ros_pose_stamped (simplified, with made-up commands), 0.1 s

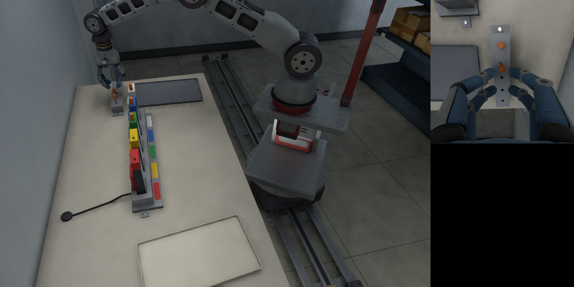R 500 -701 94, 0 0 -100, 60 -80 0, 22, tips 19 -19 146, 18 19 147, -18 19 146, -18 -19 147. Base. Camera 1335 142 744, -68 -31 -66, -42 91 0
pose: {position: {x: 0.4999, y: -0.7006, z: 0.0945}, orientation: {x: -0.949, y: -0.315, z: -0.002, w: 0.001}}
gripper: {position: 0.0224}
thumb: {thumb_x: 0.0186, thumb_y: -0.0193, thumb_z: 0.1465}
index: {index_x: 0.0184, index_y: 0.0191, index_z: 0.1468}
middle: {middle_x: -0.0184, middle_y: 0.0189, middle_z: 0.1464}
ring: {ring_x: -0.0184, ring_y: -0.0185, ring_z: 0.1468}
base: {forward: 0.0000, left: 0.0000, turn_left: 0.000}

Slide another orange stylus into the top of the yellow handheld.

pose: {position: {x: 0.4999, y: -0.7006, z: 0.0775}, orientation: {x: -0.950, y: -0.311, z: -0.002, w: 0.001}}
gripper: {position: 0.0222}
thumb: {thumb_x: 0.0186, thumb_y: -0.0198, thumb_z: 0.1463}
index: {index_x: 0.0184, index_y: 0.0195, index_z: 0.1463}
middle: {middle_x: -0.0184, middle_y: 0.0185, middle_z: 0.1465}
ring: {ring_x: -0.0184, ring_y: -0.0189, ring_z: 0.1469}
base: {forward: 0.0001, left: 0.0001, turn_left: 0.000}
